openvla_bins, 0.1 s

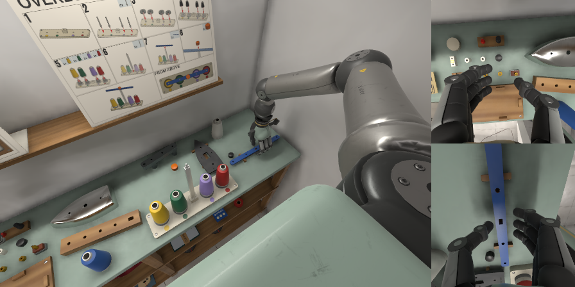R 195 14 903, 4 66 75, 55 61 -57, 35, tips 0 -27 144, 23 26 147, 0 26 146, -23 26 147. L -644 287 540, -13 39 91, 91 -32 26, 39, tips 0 29 145, 23 -28 146, 0 -28 146, -23 -28 147. Base. Camera 754, 0 -63 -78

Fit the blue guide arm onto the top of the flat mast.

128 130 131 128 128 128 54 128 129 128 128 127 128 128 126 128 128 127 128 128 128 128 128 128 128 81 128 128 128 128 128 128 128 128 128 128 128 128 128 128 128
